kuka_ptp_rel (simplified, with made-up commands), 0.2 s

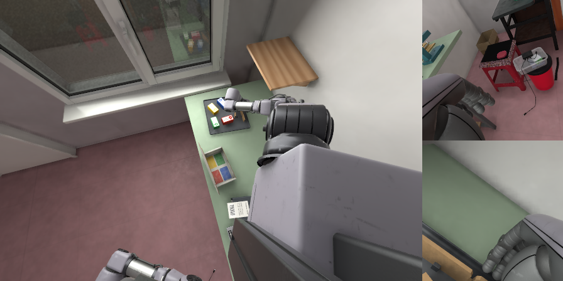R joints -22 44 71 28 -85 146, 113 -672 53, 0 0 -100, -90 -44 0, 16, tips 15 31 124, 22 62 125, 5 62 125, -11 40 66, -27 38 60. L joints 15 5 65 -12 -109 155, 383 390 70, 8 4 -100, 92 -39 6, 96, tips 15 12 123, 26 -105 124, 5 -106 125, -16 -106 122, -40 -102 103. Torso joints 596. Base. Head -74 69. Camera 175 -54 924, 10 -35 -93, -96 -27 0

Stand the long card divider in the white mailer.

R: PTP_REL {A1 2.69, A2 -2.01, A3 -4.10, A4 -2.36, A5 1.50, A6 -1.79}
R: GRIP(16.3)
